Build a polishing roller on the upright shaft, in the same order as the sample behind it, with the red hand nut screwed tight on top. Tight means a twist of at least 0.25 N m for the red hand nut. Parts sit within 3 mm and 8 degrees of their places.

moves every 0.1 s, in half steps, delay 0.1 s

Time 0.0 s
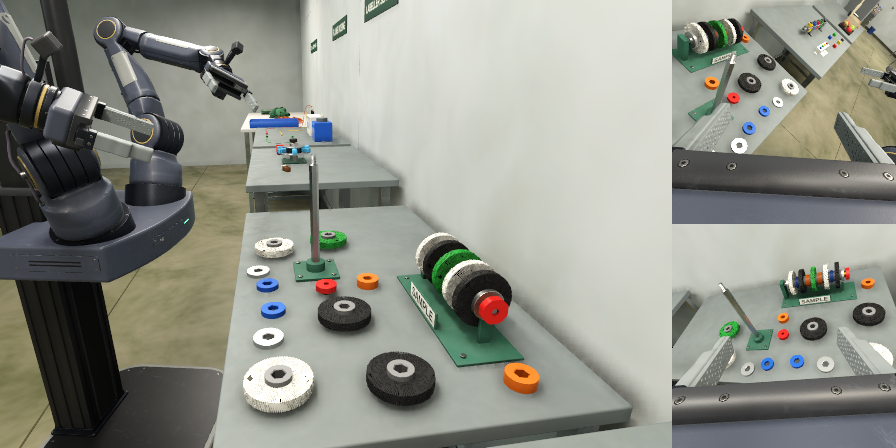C519 R428525417582540540534522409110e344459447 L438514527544541420431458441110e338472590

hold
R500494500 L500494500
R500480500e500482500 L500480500e500482500
R500464500e500464500 L500464500e500464500
R500452500e498456502 L500452500e500456500
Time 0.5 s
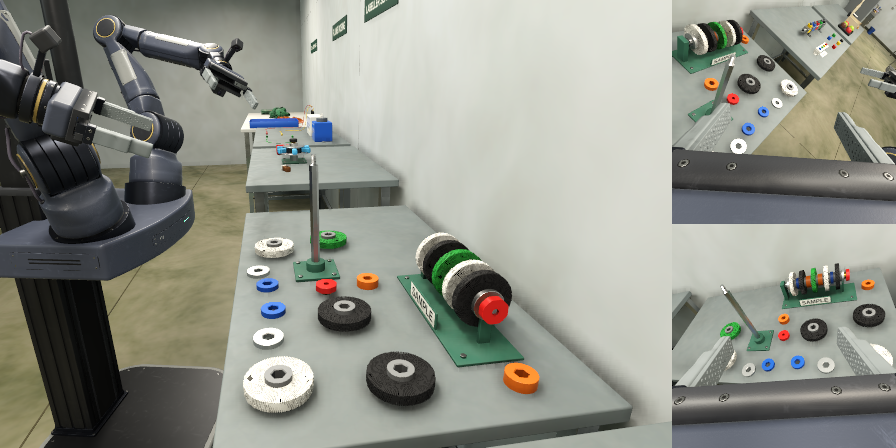C519 R428522417582540540534522409110e343458447 L438511527544541420431458441110e338471590

R500450500e495458505 L500450500e498458498
R500454500e498460502 L500456500e498460500
R500464500e503458496 L500464500e502460502
R500478500e507464493 L500478500e504464503
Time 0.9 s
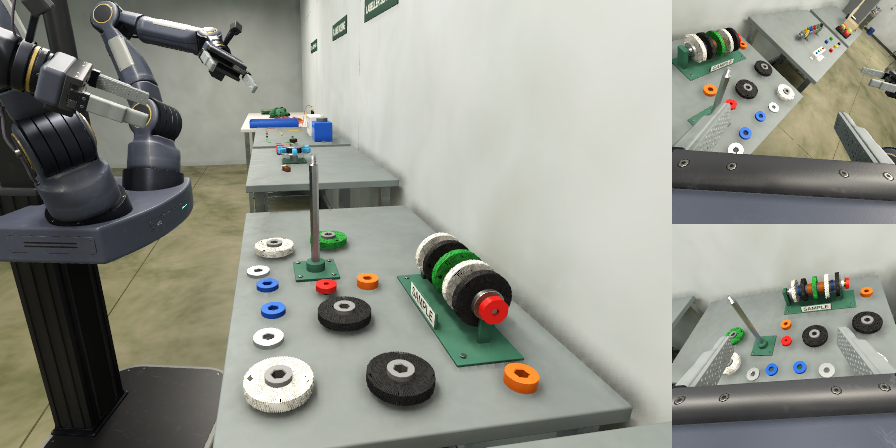C519 R428513417582540540534522409110e343448448 L438502527544541420431458441110e337462590

hold
R500500500
hold
hold
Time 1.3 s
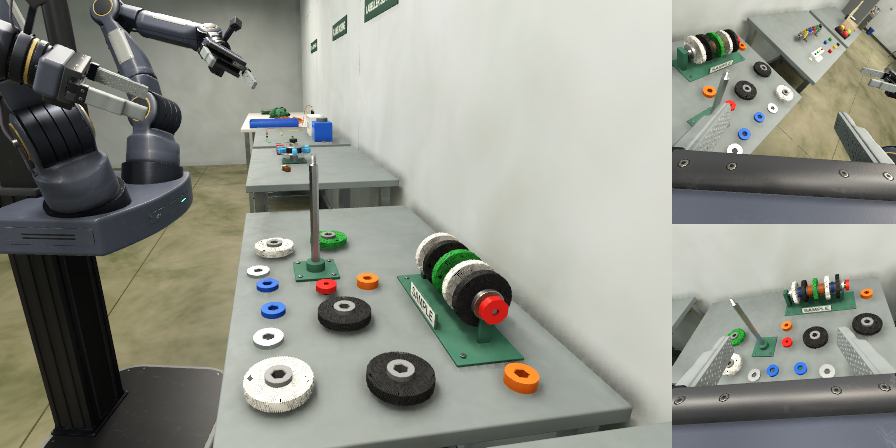C519 R429511417582540540534522409110e344444447 L438499527544541420431458441110e338458590

hold
B500496504
B500486515
B499473529
B499460542
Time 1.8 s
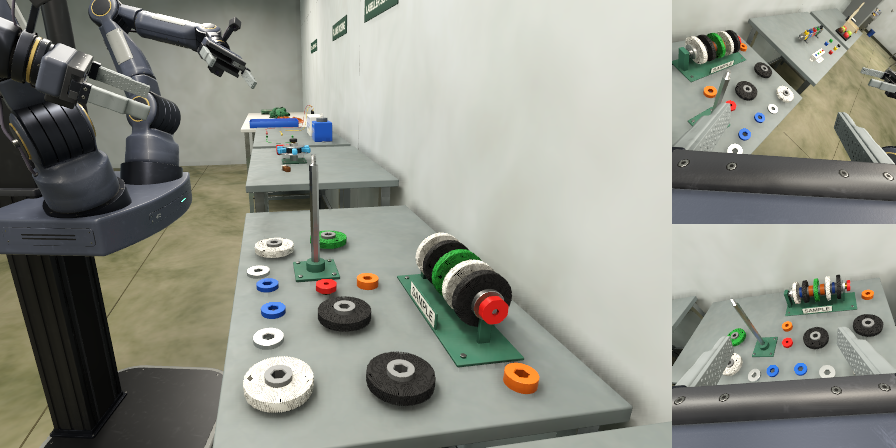C519 R430510417582540542536521409110e345444444 L437499527545540421432457440110e336458588

B500449553
B501443560
B501439564
B501437567
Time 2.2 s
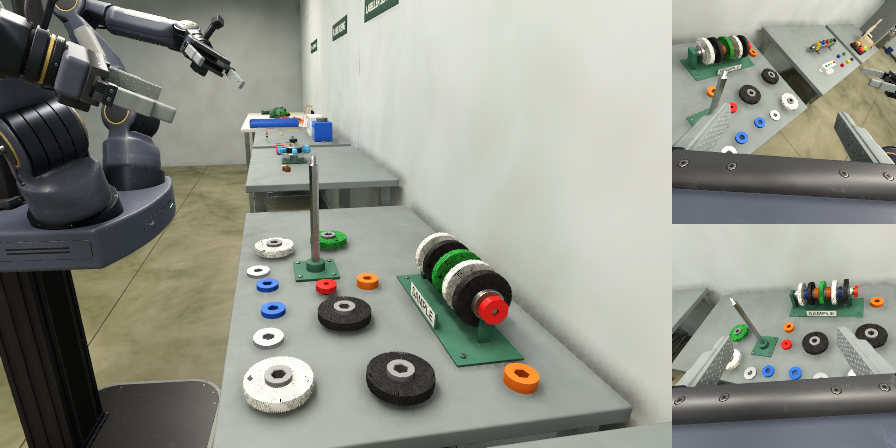C519 R441511407575540553549522416110e353444423 L432499517556541428442458430110e323458564

B501441563
B501447557
B500457546
B500469534
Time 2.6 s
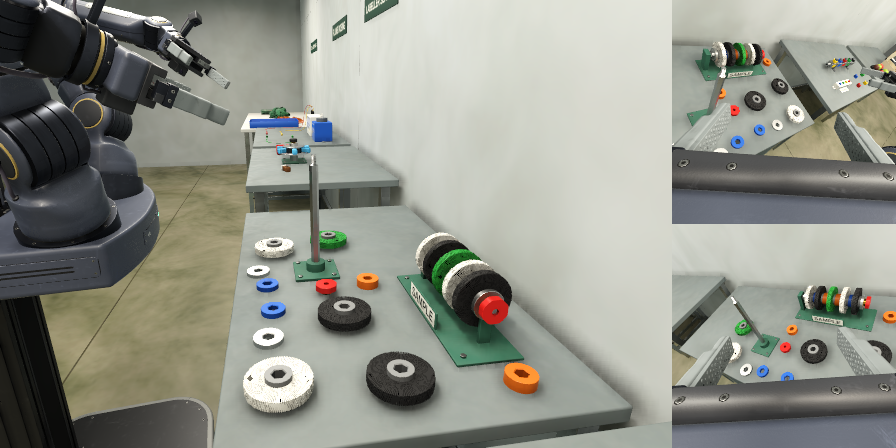C519 R458511399563539567564522427110e368444398 L428499506569541440456458421110e312458531

B500482519
hold
hold
hold
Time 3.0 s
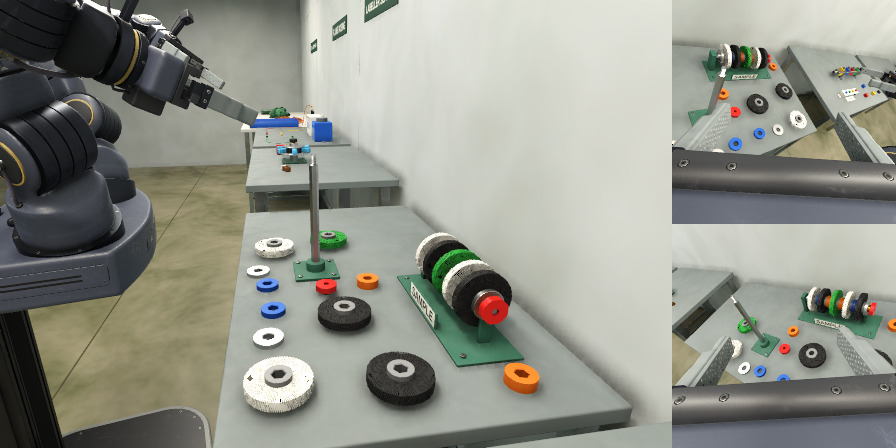C519 R464511398558540571569522431110e374444391 L427499502573541445462458418110e310458519

hold
hold
hold
hold
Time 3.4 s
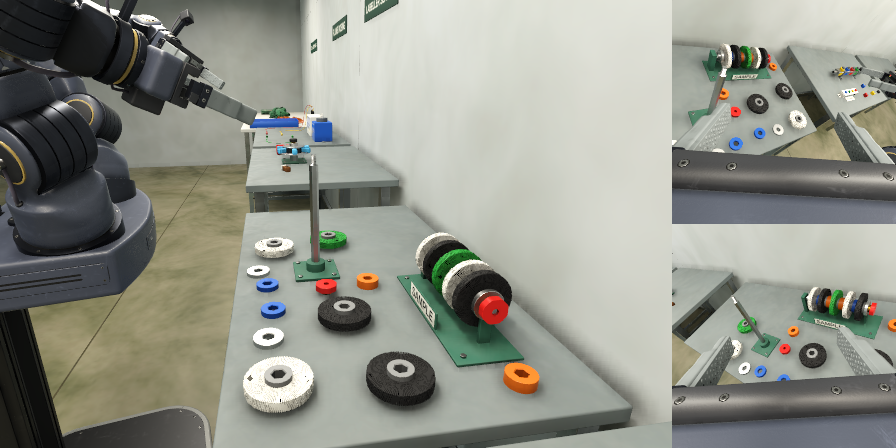C519 R464511398559540571569522431110e374444391 L427499502573541445462458418110e310458519

R494514515495496505460 L515510494508504501466
R490532533489492511460 L530524484516506504500
R486550545482490516460 L546536474524510505500
R482562546475490519460 L556544469529512506500
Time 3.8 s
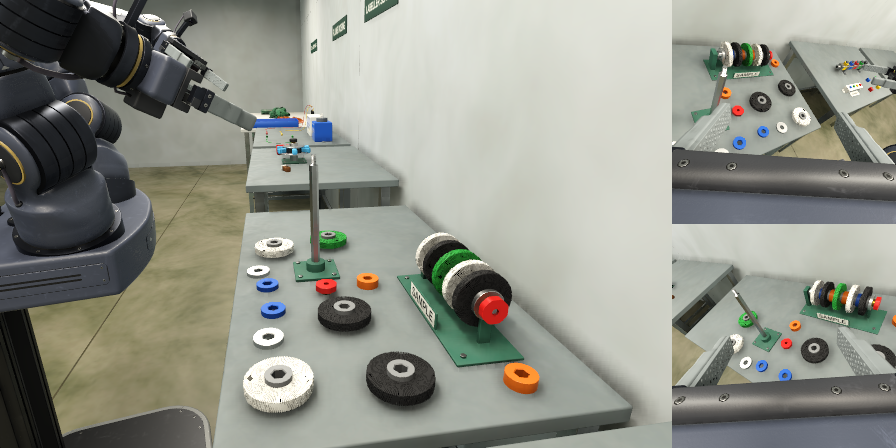C519 R463514401555544571570522432108e374444391 L430502501571545446460462417110e314455521

R483568540471492518469 L561552464532514504500
R484570530470492516500 L564560460532516502500
R487570521468492512500 L562564460532516500500
R490570513466494510500 L560570457531516498500
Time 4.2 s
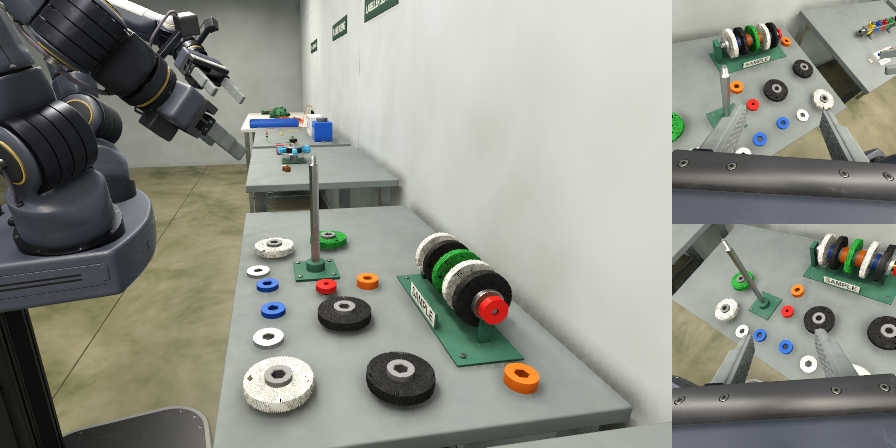C519 R459528410543565563572518433062e374444391 L443513493564559450452480415076e334448526

R493570505465494507500 L558578457529514498500
R500568498465494504500 L554580461525514497500
R505572493466494502500 L549586462523514495500
R509572489468494500500 L545590466519512494500
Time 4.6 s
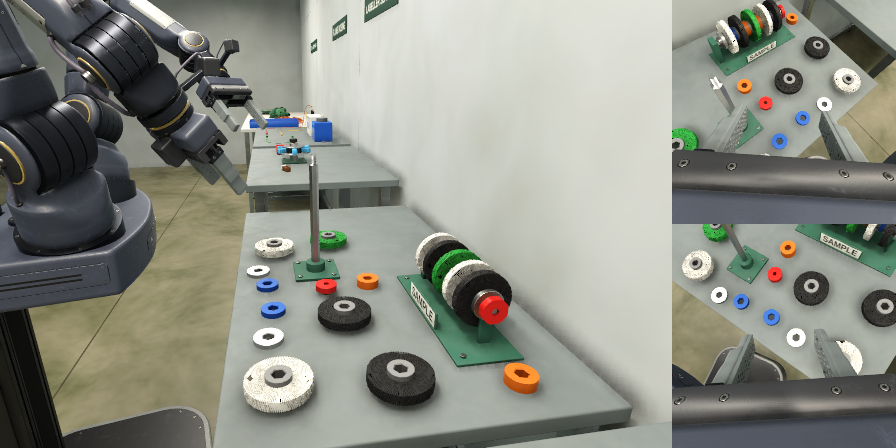C519 R458542412537579549574506433062e380443389 L455527485560567456444497418076e360445528

R516568488472494498500 L536592470515508496500
R517568490476494495500 L529596476513506496500
R519568494483496494500 L525600481509504495500
R520566499489496494500 L518600486505502495500
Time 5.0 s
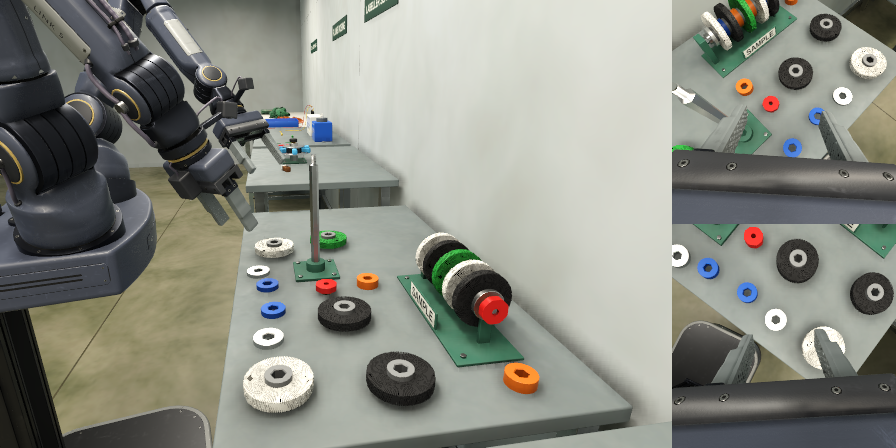C519 R462559409536589530577490438062e396444382 L465550477558571461436510423076e386451531

R520560501497498494500 L511592493501498494500e594592553
R518558502501502492500 L502588498499494496500e581594547
R516556500507508493500 L496586503497490496500e569602545
R520556503511510491500 L491590511495486495500e558614548
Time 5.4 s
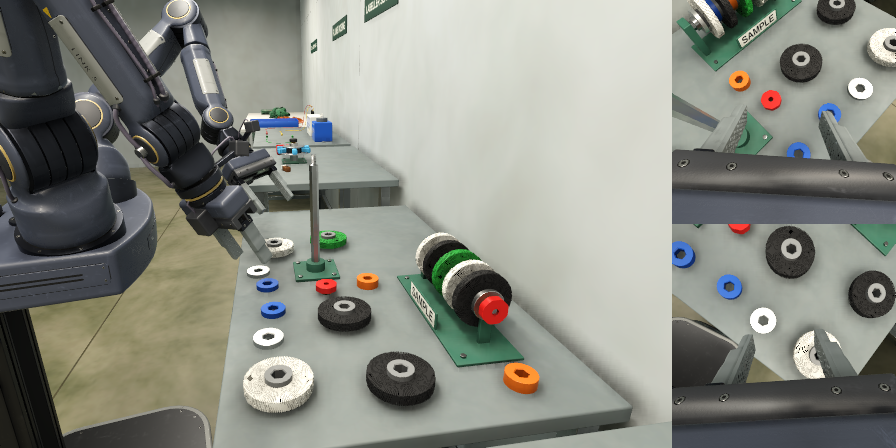C519 R467573409539588527578484439062e416452370 L468570475561570463438514423076e408471542

R524552501515516490500e553602400 L485586520492480497500e544618548
R522548499518522488500e537614400 L478582527490474499500e530618546
R523542491518526488500 L473574535490470499500e517614543
R522536485518528488500 L469564540490466499500e506604535
